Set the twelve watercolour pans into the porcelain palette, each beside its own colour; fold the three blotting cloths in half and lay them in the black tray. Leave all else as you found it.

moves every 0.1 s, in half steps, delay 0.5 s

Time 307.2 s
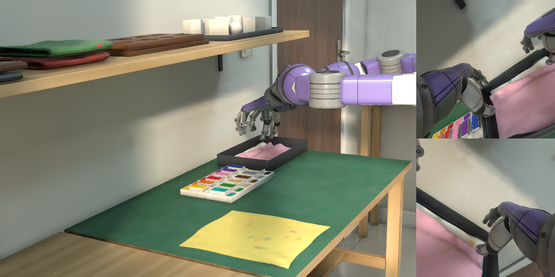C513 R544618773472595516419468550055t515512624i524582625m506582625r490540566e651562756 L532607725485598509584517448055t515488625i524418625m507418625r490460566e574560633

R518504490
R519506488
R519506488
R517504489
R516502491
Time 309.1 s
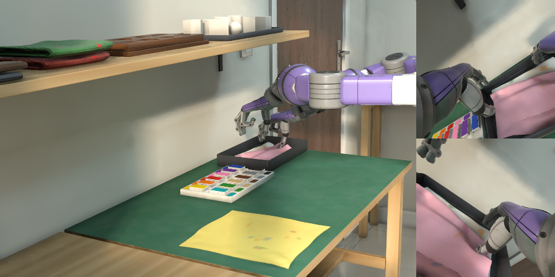C513 R551625768472595517419468550056t515511625i524582625m506582625r490540566e656565760 L532607725485598509584517448055t515488625i524418625m507418625r490460566e574560633

R485500511504500509500t499501500
R486500508506500508500
R488500507505500507500
R492498506502500506500
R495494504502500504500
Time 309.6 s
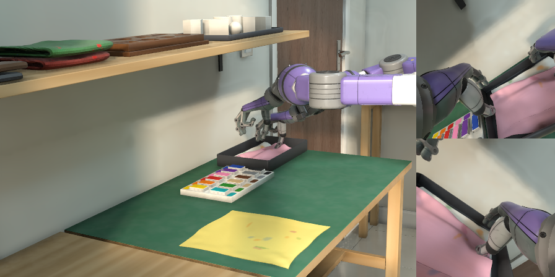C513 R548625770470593519420464549057t515510624i524582625m506582625r490540566e654566758 L532607725485598509584517448055t515488625i524418625m507418625r490460566e574560633

R498488501
R500474500498500496500
R504462498494500490500
R510450494487502479500
R517448489485500474500
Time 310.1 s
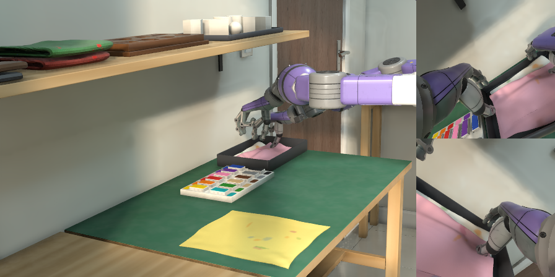C513 R545625772464591522422458547056t515511624i524582625m506582625r490540566e653568757 L532607725485598509584517448055t515488625i524418625m507418625r490460566e574560633

R513462490487500479500
hold
R500500500499500498500
hold
hold
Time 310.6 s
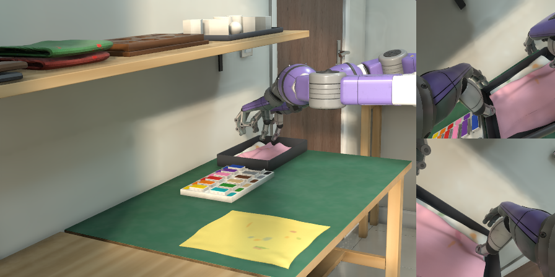C513 R547615771476596515419471550056t515511624i524582625m506583625r490540566e653558758 L532607725485598509584517448055t515488625i524418625m507418625r490460566e574560633

hold
hold
hold
hold
hold
hold
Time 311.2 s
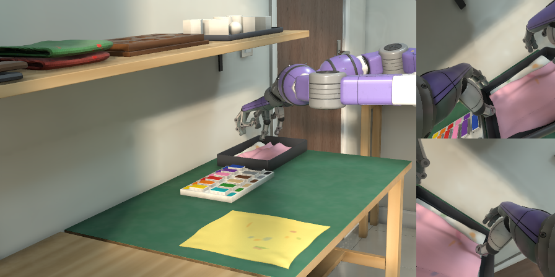C513 R548613770479597513417476551056t515511624i524582625m506583625r490540566e652557757 L532607725485598509584517448055t515488625i524418625m507418625r490460566e574560633

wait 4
R496514506
R491528515
R490540513
R492540508
R496534502
R500526500
R502518499
R502514499
R504510498
R503510497
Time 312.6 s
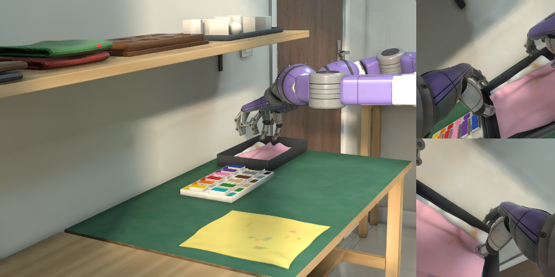C513 R547620772479597513417476551056t515511624i524582625m506583625r490540566e650561756 L532608725485598509584517448055t515488625i524418625m507418625r490460566e574560633

R504510498
R504508498
Rt501500500
hold
hold
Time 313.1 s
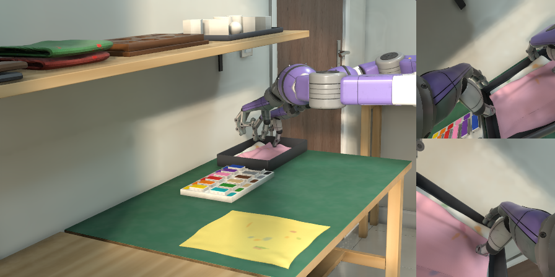C513 R547625772479597513417476551056t515511624i524582625m506583625r490540566e650564755 L532607725485598509584517448055t515488625i524418625m507418625r490460566e574560633

hold
Rt500498500
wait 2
Rt500497500
R500500500 L502500499t500501500i500499500m500499500
R500494500 L506500498
R500484500t501496500i500501500m500501500 L508500494t500503500i500498500m500497500
R502468499499500498500 L512500493499500498500i500498500m500498500
R509462496498500496500t500498500i500502500m500502500 L516500491t500504500i500497500m500497500
R521468489496500495500i500502500 L516500491499500498500
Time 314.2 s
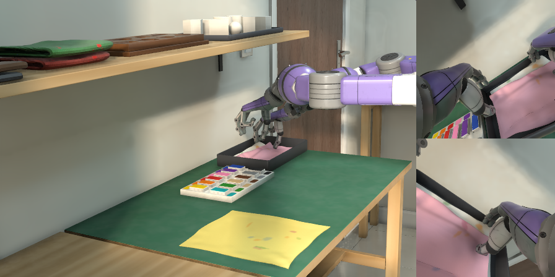C513 R548626772479597513417476551055t515512624i524582625m506583625r490540566e650564755 L532607725485598509584517448055t515488625i524418625m507418625r490460566e574560633

R534470482496500495500t499498500i500504500m500504500 L516500491499500498500t500503500i500497500m500497500e498492490
R547466476496500495500m500503500 L518500490
R555460471497500493500t500496500i500504500m500504500 L518498490499500498500t500503500i500497500m500497500
R559458469494500492500i500503500m500503500 L518500490
R553462471t500497500i500503500m500503500e536460520 L514500492497500499500t500503500i500497500m500498500
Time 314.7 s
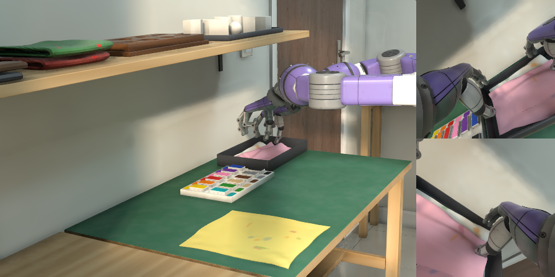C513 R548621771481597512417477551059t516509624i524583625m506583625r490540566e651561757 L535608724486599509584517448061t515491625i524415625m507415625r490460566e573560632

R539470479498500494500t500498500e524470512 L510502494497500499500
R525482487498500494500 L507500497499500498500i500499500
R512492493
hold
R500500500
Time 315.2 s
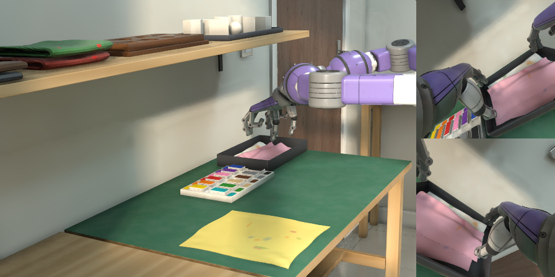C513 R560612765485598509416483552068t515505624i524588625m507588625r490540566e661553763 L539607721487599508584515448069t515495625i524411625m507411625r490460566e573559629

hold
hold
hold
hold
hold
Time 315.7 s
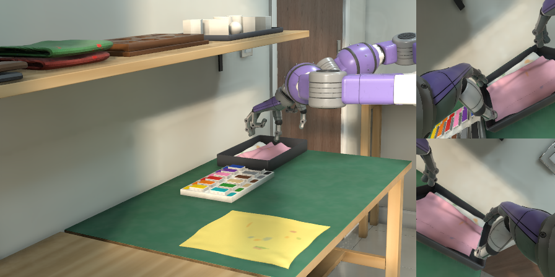C513 R567607762488599508416486552071t515504624i524590625m507590625r490540566e665549765 L541607721488599508584514448072t515497625i524410625m507410625r490460566e573558628

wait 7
B500502500
B500505500
L499500498 B500508500
B500510500
B500513500
B500516500
B500518500
B500520500
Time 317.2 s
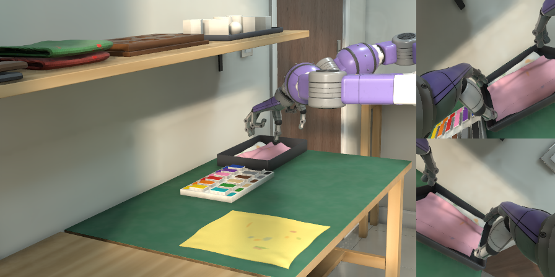C513 R566607761488599507416486552071t515504624i524590625m507590625r490540566e665549764 L540607720488599508584514448072t515497625i524410625m507410625r490460566e572558627

B499523500
B499525500
B500527500
B500529500
B500531500
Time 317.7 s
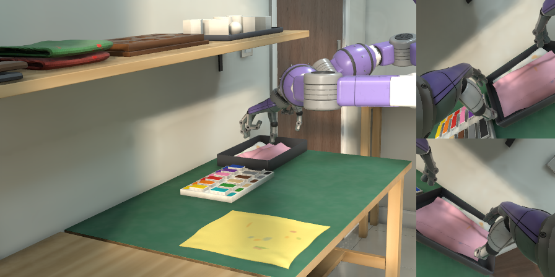C513 R562607754488599507416486552071t515504624i524590625m507590625r490540566e661549759 L536607713488599508584514448072t515497625i524410625m507410625r490460566e569558621

B499533500
B499535500
B499536500
B500537500
B500538500
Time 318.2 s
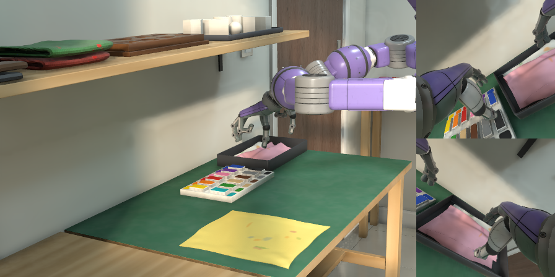C513 R554607743488599507416486552071t515504624i524590625m507590625r490540566e654549747 L529608701488599508584514448072t515497625i524410625m507410625r490460566e562558610

B500540500
B499541500
B499542500
B500542500
B500542500
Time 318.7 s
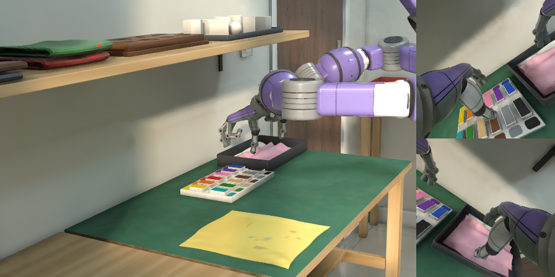C513 R545607727488599507416486552071t515504624i524590625m507590625r490540566e644549732 L519607686488599508584514448072t515497625i524410625m507410625r490460566e552558595

B500542501
B499543501
B499542500
B499541500
B500540500
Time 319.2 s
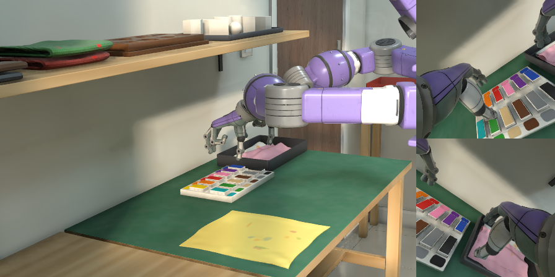C513 R533607709488599508416486552071t515504624i524590625m507590625r490540566e633549714 L508607667488599508584514448072t515497625i524410625m507410625r490460566e541558577

B500540500
B500540500
B499539500
B499538500
B499536500
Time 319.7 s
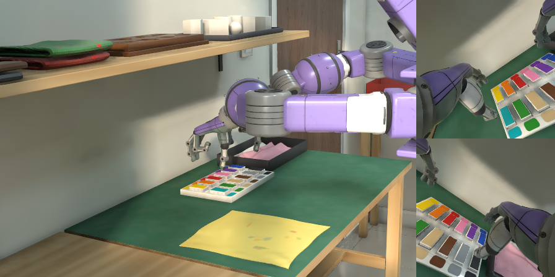C513 R522607690488599508416486552071t515504624i524590625m507590625r490540566e621549696 L496607649488599508584514448072t515497625i524410625m507410625r490460566e529558558

B500534500
B500533500
B500531500
B500529500
B500527500
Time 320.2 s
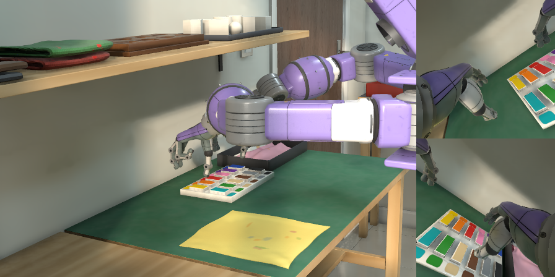C513 R511607673488599508416486552071t515504624i524590625m507590625r490540566e611549678 L486607632488599508584514448072t515497625i524410625m507410625r490460566e519558541

B500525500
B499522500
B499520500
B500517500
B500516500
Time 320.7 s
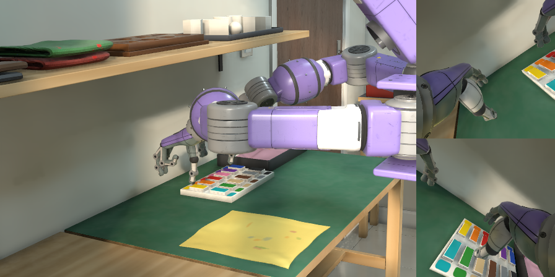C513 R502607659488599507416486552071t515504624i524590625m507590625r490540566e602549664 L477607618488599508584514448072t515497625i524410625m507410625r490460566e510558527

B500513500
B500510500
B500507500
B500504500
hold
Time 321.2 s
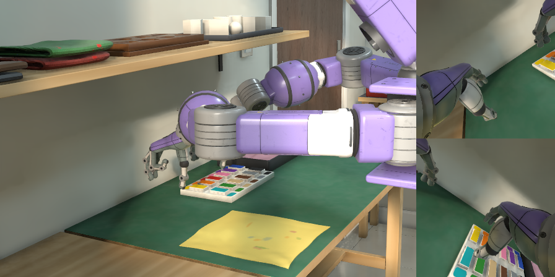C513 R497607650488599508416486552071t515504624i524590625m507590625r490540566e596549655 L471607609488599508584514448072t515497625i524410625m507410625r490460566e504558517

hold
R501500497 L501500497
R510502483 L510502483
R523502462499500498500 L521502461499500498500
R536502440498500496500 L535502438498500496500
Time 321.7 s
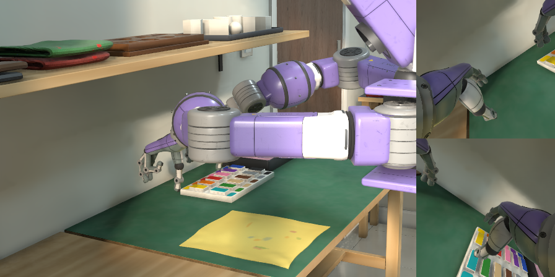C513 R495607647488599508416486552071t515504624i524590625m507590625r490540566e593549651 L469607606488599508584514448072t515497625i524410625m507410625r490460566e501558513

R542502424498500496500 L544502423496500495500
R547504415496500495500 L548506417e500494422
R549506415 L550506417496500495500e504492420
R553508419498500494500 L551508420496500495500e508496430
R556512427498500494500 L557512429495500493500e509502438
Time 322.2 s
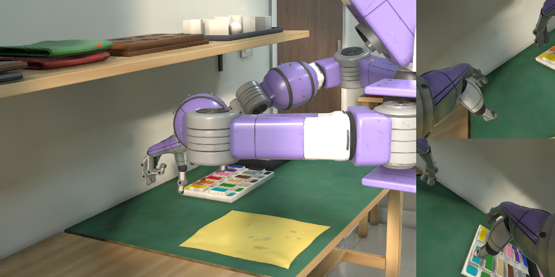C513 R498608642489599507416487552071t515504624i524590625m507590625r490540566e594548651 L472608601489599507584514448072t515497625i524410625m507410625r490460566e501559510

R566518436497500493500 L566518436495500493500e509504449
R572524444495500493500 L574522443497500493500e509510455
R577524446495500493500 L577524446495502493500e510508466
R574522450495500493500 L574524448495500493500e509510468
R561520460497500493500 L560520458495500493500e506506478
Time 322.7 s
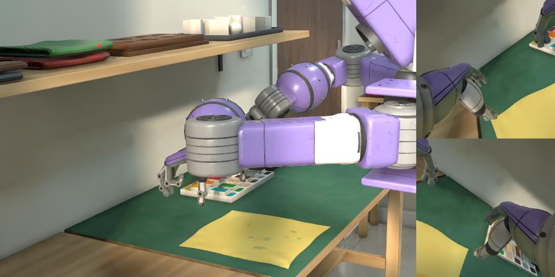C513 R511609621492600505415490552071t515504624i524590625m507590625r490540566e595547651 L485609580491600505585510448072t515497625i524410625m507410625r490460566e501558491

R541514472 L542514472
R522510485498500496500 L522510486
R507506495
R500504500 L500504500
hold
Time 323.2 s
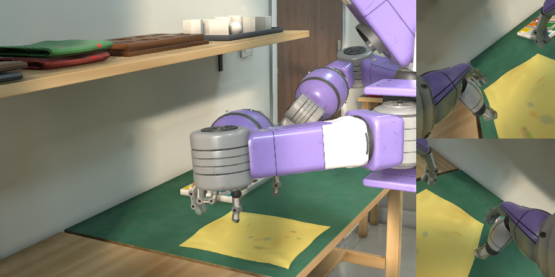C513 R529615607496600502415496553071t515504624i524590625m507590625r490540566e596548652 L504615565497600502585504447072t515497625i524410625m507410625r490460566e504560479

R500502500
hold
hold
hold
hold
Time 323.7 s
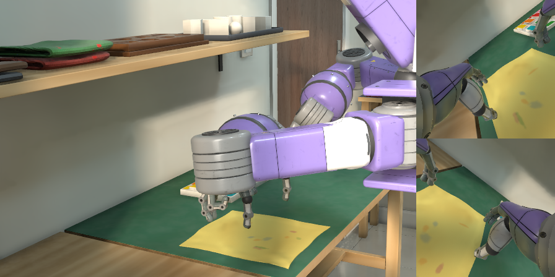C513 R533617604498600501415498553071t515504624i524590625m507590625r490540566e595549652 L508617563498600501585502447072t515497625i524410625m507410625r490460566e504561477

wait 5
R496518500 L497520499500498500500
R493538499500498500500 L497538497
R493550499 L497550499
R497548499e490520498 L500548500
R500538500e492516497 L502538499
R500526500 L499526498
R500518500 L499518498
R500512500 L500512500
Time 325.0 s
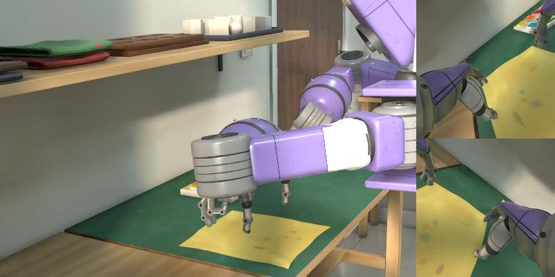C513 R532620604498600501415498552071t515504624i524590625m507590625r490540566e594552652 L507620562498600501585502448072t515497625i524410625m507410625r490460566e504563478

R500508500 L501508502
R500504500
R500502500 L500504500
R500502500
hold
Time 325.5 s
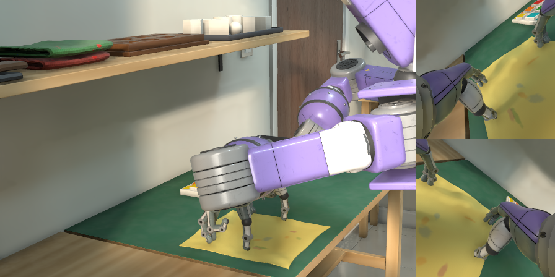C513 R532629604498600501415498552071t515504624i524590625m507590625r490540566e593557651 L507629562498600501585502448072t515497625i524410625m507410625r490460566e505568478

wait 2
Rt500506500i500494500m500495500 Lt501496500i500505500m500505500
hold
Rt500506500i500494500 Lt500496500i500505500m500505500
Rt500506500i500494500m500495500 Lt500496500i500505500m500505500
Rt500506500i500495500m500495500 Lt500495500i500505500m500505500
Ri500495500m500495500 Li500505500m500505500
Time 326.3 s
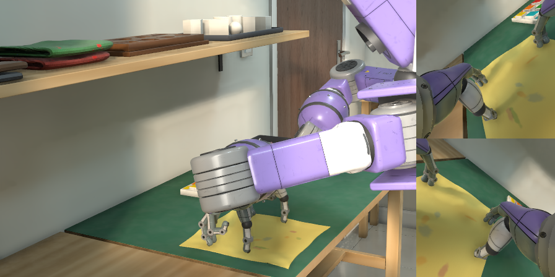C513 R532630604498600501415498552071t515504624i524590625m507590625r490540566e592557651 L507630562498600501585502448072t515497625i524410625m507410625r490460566e505568478

Rt500506500i500495500m500495500 Li500505500m500505500
Rt500506500i500495500m500495500 Lt500495500i500505500m500505500
Ri500495500m500495500 Lt500494500i500505500m500505500
Rt500506500i500495500m500495500 Li500505500m500505500
Ri500495500m500495500 Lt500494500i500505500m500505500
